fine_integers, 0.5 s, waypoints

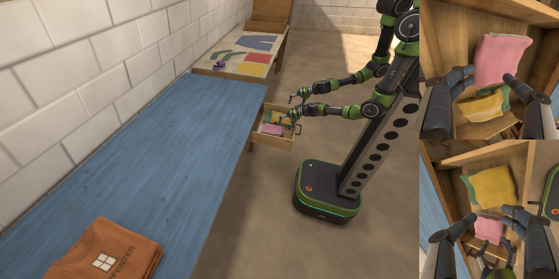R 438 -106 852, 44 0 -90, -90 -1 -44, 42, tips 0 -30 146, 12 29 147, -12 29 147. L 467 63 771, 42 0 -91, 91 0 42, 48, tips 0 33 146, 12 -32 146, -12 -32 147. Base. Camera 482 1379 1725, 30 -69 -67, -92 -38 -2
43784,-10588,85222,-19738,19628,-4574,4230,0,-3020,14560,1151,2903,14666,-1152,2938,14655,46743,6259,77083,19814,19791,4465,4820,0,3298,14583,1152,-3214,14646,-1151,-3250,14650,0,0,0

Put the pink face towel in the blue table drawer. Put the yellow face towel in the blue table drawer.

43786,-10583,85220,-19738,19627,-4573,4199,0,-3083,14520,1151,2889,14671,-1151,2903,14648,47743,6196,71383,19759,19927,4357,4808,0,3290,14588,1151,-3225,14640,-1152,-3203,14652,5,-2,0
